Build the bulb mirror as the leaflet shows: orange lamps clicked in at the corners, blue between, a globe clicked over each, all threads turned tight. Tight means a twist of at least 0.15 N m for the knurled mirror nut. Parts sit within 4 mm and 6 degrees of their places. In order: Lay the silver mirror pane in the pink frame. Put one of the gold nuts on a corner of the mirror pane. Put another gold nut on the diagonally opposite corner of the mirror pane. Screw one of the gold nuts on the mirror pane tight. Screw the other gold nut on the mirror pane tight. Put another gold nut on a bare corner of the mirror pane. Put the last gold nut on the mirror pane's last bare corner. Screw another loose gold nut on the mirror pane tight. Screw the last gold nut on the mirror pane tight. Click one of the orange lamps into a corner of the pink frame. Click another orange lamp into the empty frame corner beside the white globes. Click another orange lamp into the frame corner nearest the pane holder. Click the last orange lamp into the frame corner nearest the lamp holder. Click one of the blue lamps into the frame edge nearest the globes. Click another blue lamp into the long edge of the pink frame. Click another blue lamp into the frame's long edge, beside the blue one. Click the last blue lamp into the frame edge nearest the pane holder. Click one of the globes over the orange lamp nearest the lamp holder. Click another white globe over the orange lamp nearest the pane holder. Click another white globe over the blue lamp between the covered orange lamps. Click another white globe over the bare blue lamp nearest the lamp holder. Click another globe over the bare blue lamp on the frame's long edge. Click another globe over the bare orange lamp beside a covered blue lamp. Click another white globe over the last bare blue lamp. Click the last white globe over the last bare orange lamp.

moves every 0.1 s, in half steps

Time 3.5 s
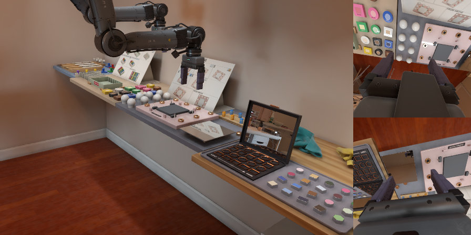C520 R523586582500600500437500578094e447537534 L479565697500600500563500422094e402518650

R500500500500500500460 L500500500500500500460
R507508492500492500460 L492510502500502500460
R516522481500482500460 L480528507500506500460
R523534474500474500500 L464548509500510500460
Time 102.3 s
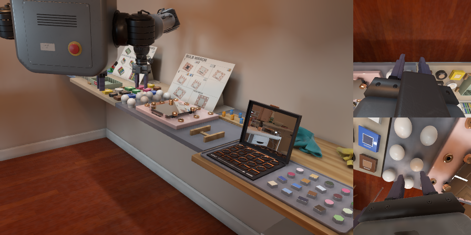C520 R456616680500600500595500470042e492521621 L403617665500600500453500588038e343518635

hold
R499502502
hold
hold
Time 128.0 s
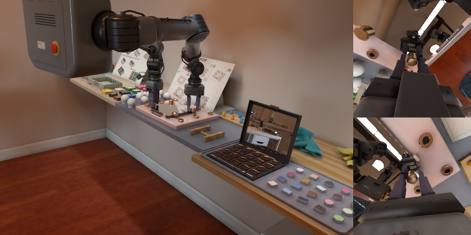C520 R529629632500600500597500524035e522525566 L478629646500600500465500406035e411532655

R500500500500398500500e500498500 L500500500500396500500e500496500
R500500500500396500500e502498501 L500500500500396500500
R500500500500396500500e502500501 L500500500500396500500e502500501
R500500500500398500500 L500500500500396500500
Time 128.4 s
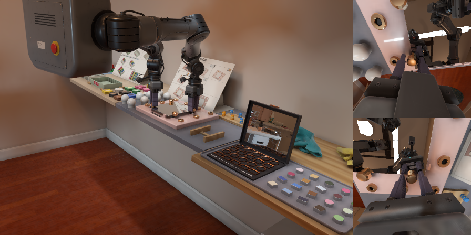C520 R529629632500600500559500581035e522524565 L478629646500600500534500406035e411532655

R500500500500398500500 L500498500500396500500e499516502
R500498500500406500486 L499500502499404502486
R500500500500446500500 L500502500500444500500
R500500500500494500500 L500500500500494500500
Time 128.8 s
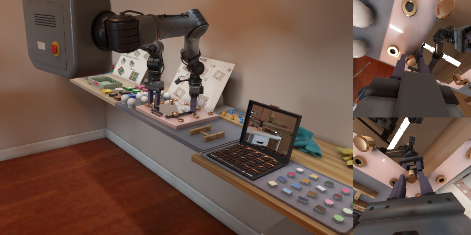C520 R529629632500600500500500600035e521520567 L478629646500600500584500446035e410535655

R500500500500546500500 L500500500500546500500
R499500502500584500500 L500500500500586500500e508476498
R499500502500600500500 L500500500500602500500
R499500502500604500493 L500500500500604500500
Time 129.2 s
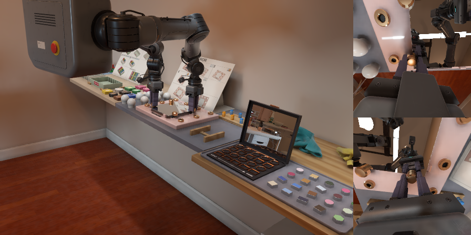C520 R529629631500600500559500581027e522524566 L478629646500600500534500406027e411531655

R499500502502604501500 L500500500500606500494e509474496
R499500502502604501504 L500500500500606500500
R499500502500604500500 L500500500500604500500e510470494
R499500502500602500500 L500500500500604500500
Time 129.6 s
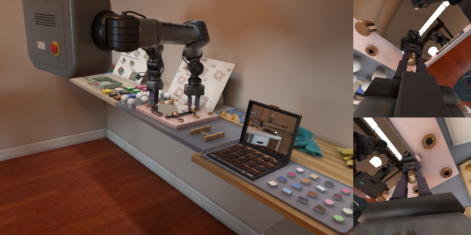C520 R529629631500600500597500523027e523530564 L478629646500600500464500407027e413525654

R499500502502602501500 L502500501500604500500
R501500503502604501500 L502500501500604500500e512468491
R501500503500602500500e498510499 L502500501500604500500
R501500503500596500500e497502501 L502500501500598500500
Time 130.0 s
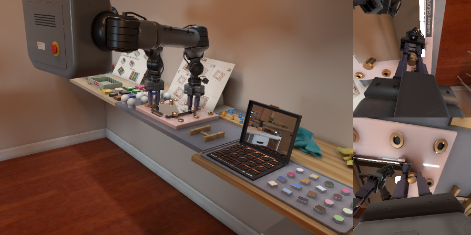C520 R529629631500600500579500439027e524534563 L478629646500600500404500471027e416519652

R500500500500558500500 L501500503500560500500e505488496
R502500501500518500500
L502500501500502500500
hold
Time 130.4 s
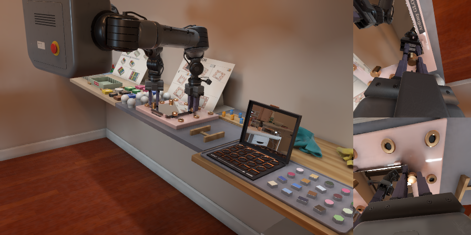C520 R529629632500600500568500426027e524534563 L478629646500600500401500488027e416517651

R502500501501508498500 L502500501500506500500
R502500501501544498500e501496498 L502500501500544500500e496506502
R502500501500584500500e500498500 L502500501500584500500e496508507
R502500501500600500500e498502499 L502500501500602500500
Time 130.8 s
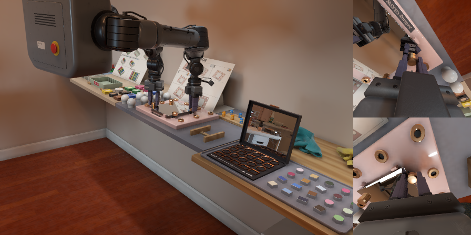C520 R529629632500600500530500405027e524534563 L477629646500600500405500531027e416518652

R502500501500602500500e500498500 L502500501500604500500e502496501
R502500501500602500500e501498498 L502500501501604498500e496506507
R502500501501604498500e501500498 L502500501498604499500e500502500
R502500501501604498500e501500498 L502500501498604499500e500500500
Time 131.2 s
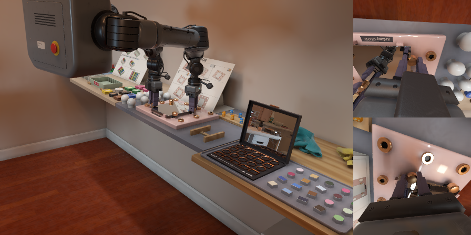C520 R529629632500600500453500412027e524534563 L477629646499600500457500590027e417517651

R502500501500602500500e500500500 L502500501499604497500e497504505
R502500501502604501500e502500497 L502500501499606497500e498500499
R500500500500604500500e501500498 L502500501500604500500e502500501
R500500500500602500500 L502500501500604500500e500504500
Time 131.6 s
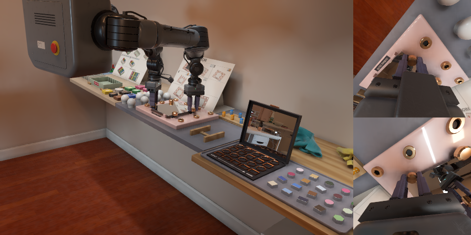C520 R529629632500600500404500473027e524534563 L477629646500600500536500593027e416517651

R500500500500602500500e500502500 L502500501498604499500e500500500
R500500500500602500500e499492502 L502500501498604499500e500500500
R500500500500604500500e500498500 L502500501500606500500e499504502
R500500500500604500500e500502500 L502500501500606500500
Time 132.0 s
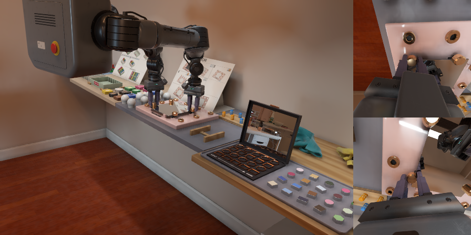C520 R529629632500600500409500541027e524534563 L477629646500600500588500547027e416518652

R500500500500596500510 L502500501500596500510e510486492
R500500500500556500508 L502500501500556500508
R500500500500506500500 L502500501500506500500
R500500500500454500500 L502500501500454500500
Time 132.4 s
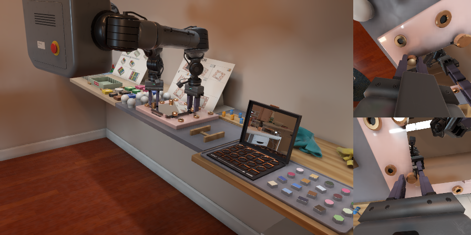C520 R529629632500600500430500571037e524536563 L478629646500600500599500512033e417516651

R502500501500414500500e498478503 L502500501500414500500
R499498502500398500500 L498500499500398500500
R500498500500398500500 L498500499500394500500
R500500500500398500500 L498502499500394500500
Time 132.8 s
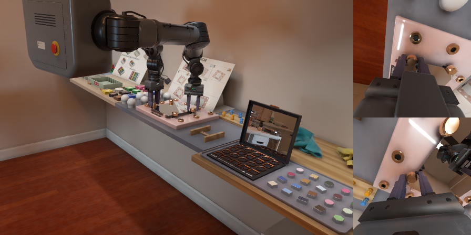C520 R529629632500600500401500512035e524531564 L478629646500600500569500572035e414522653

R500500500500396500500e495470509 L500500500500396500500
R500500500500396500500 L500500500500396500500
R500500500500398500500 L500500500499396502500
R500500500500398500500e495486504 L500500500499396502500
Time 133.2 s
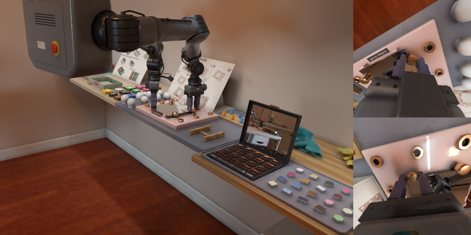C520 R529629632500600500429500430035e522525565 L478629646500600499486501599035e411529655

R500498500500398500500e502498501 L500500500502396501500
R500500500500398500500e501504498 L500500500502396501500e498504499
R503500499500398500500e500500500 L500502500500396500500
R502500501500396500500e500500500 L500500500500396500500e498500499
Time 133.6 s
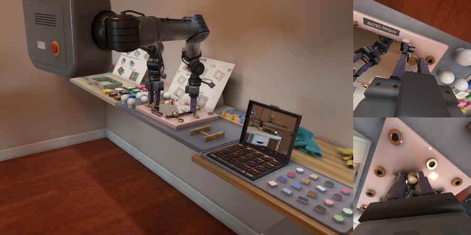C520 R529629632500600500501500400035e522525565 L478629646500600500418500558035e411532655

R500500500501396498500e500498500 L498500499500396500500e503496502
R500500500501398498500e502498501 L500498500500396500500e503494502
R500500500500398500500e500500500 L500500500500396500500e500502500
R500500500500396500500e500504500 L502500501500396500500e502500501
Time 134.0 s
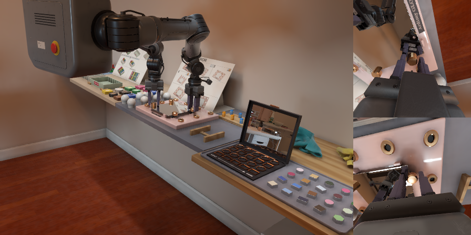C520 R529629632500600500572500431035e522524565 L478629646500600500402500481035e411532655

R500500500500396500500e500502500 L500500500500396500500e504496500
R500500500500398500500e499498502 L500500500500394500500e502500501
R500500500500398500500e500500500 L501500498500394500500e498500499
R500500500500398500500e500500500 L500500500499396502500e501502498
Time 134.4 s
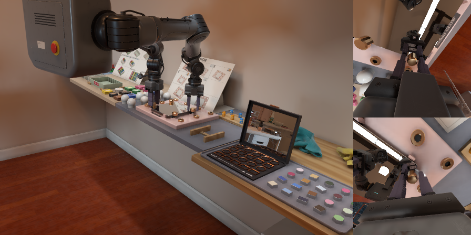C520 R529629632500600500600500503035e522525565 L478629646500600500446500416035e411531655

R500500500500396500500e500498500 L500500500500396500500e498500499
R500498500500396500500e500500500 L500500500500396500500e497500501
R500500500500398500500e500502500 L500500500500396500500e500496500
R500500500500398500500e502500501 L500500500500396500500
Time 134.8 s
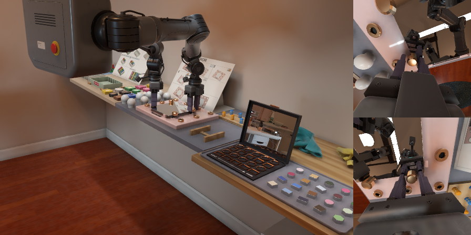C520 R529629632500600500567500574035e522525565 L478629646500600500524500403035e411531655

R500500500500396500500 L501498498500396500500
R500500500500396500500 L500500500500396500500e497522501
R500500500500404500484 L497502501500404500484
R498500499500446500500 L499500502500444500500
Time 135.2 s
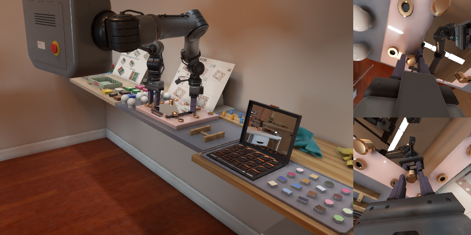C520 R529629632500600500501500600035e521521567 L478629646500600500583500444035e410536655

R500500500500496500500 L500500500500492500500
R500500500500546500500 L502500501500546500500
R500500500500586500500 L500500500500588500500e510466499
R499500502500600500500 L502500501500602500500e512452496
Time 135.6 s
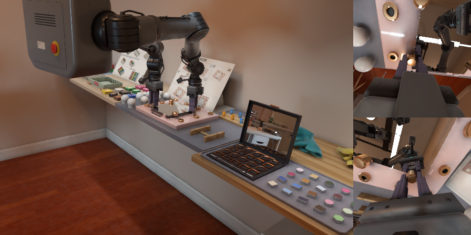C520 R529629631500600500542500591027e522523566 L478629646500600500552500414027e411533655

R499500502500604500500 L500500500500604500500
R499500502500604500500 L500500500500604500500
R499500502502604501490 L500500500500604500490
R499500502502602501500 L502500501500606500500
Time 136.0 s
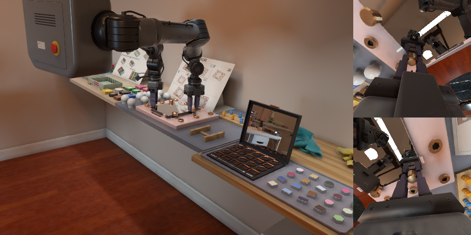C520 R529629631500600500595500532027e523529564 L478629646500600500474500403026e413526654

R501500503500602500500 L502500501500606500500
R501500503500604500500 L502500501500604500500e511468493
R501500503500604500500 L502500501500604500500
R501500503503602499500e505508496 L502500501500604500500
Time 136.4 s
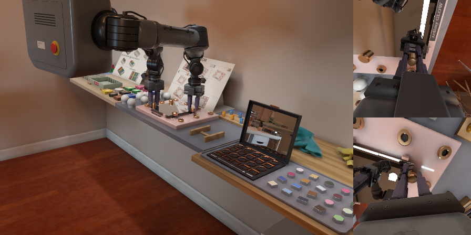C520 R529629631500600500589500455027e524534564 L478629646500600500412500453026e415520653

R501500503503602499500e504498498 L502500501500604500500e507482492
R502500501500602500500 L502500501500604500500e505492496
R502500501500602500500e500504500 L502500501500604500500e503500499
R502500501500604500500e500496500 L502500501500604500500e502502501
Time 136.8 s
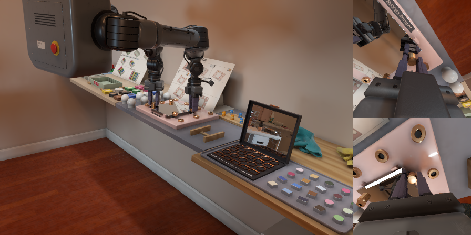C520 R529629632500600500531500405028e524534563 L477629646500600500405500531026e416518652

R499500502500606500490e500498500 L502500501500604500500e501502503
R499500502500606500500e499500502 L502500501500606500500e499500502
R499500502500604500500e499500502 L500500500500608500500e499498502
R499500502500604500500 L500500500500606500500e500498500
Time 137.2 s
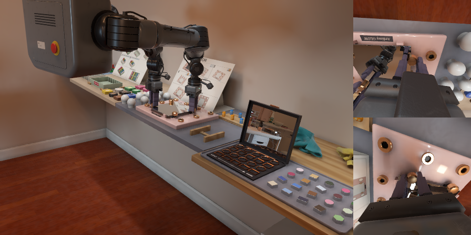C520 R529629632500600500453500412028e524534563 L478629646500600500457500590027e416518652

R499500502500604500500e500502500 L500500500500606500500e502500501
R502500501500604500500e500494500 L500500500500606500500e502498501
R502500501500606500500e500500500 L500500500500606500500e502500501
R500500500500606500500e501500498 L502500501500608500500e502500501
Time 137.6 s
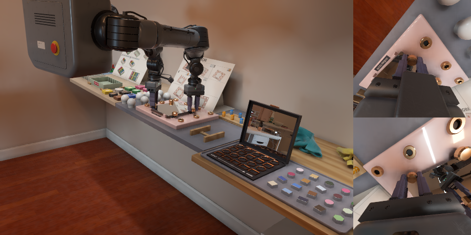C520 R529629632500600500404500472028e524534563 L478629646500600500535500594027e416518652

R500500500500604500500e500498500 L502500501500606500500e499498502
R500500500500604500500e500502500 L500500500500606500500e496498502
R500500500500606500500e501502498 L499500502500606500500e499500502
R500500500500606500500 L499500502500606500500
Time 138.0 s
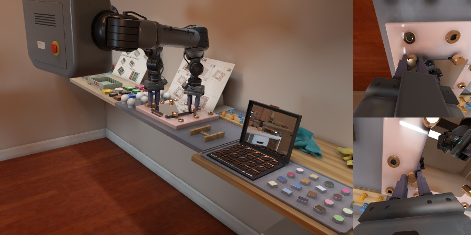C520 R529629632500600500413501549028e524534563 L478629646500600500592500539027e416518652

R500500500500598500500 L502500501500598500500e510484492
R500500500500560500500 L502500501500562500500
hold
L502500501500504500500
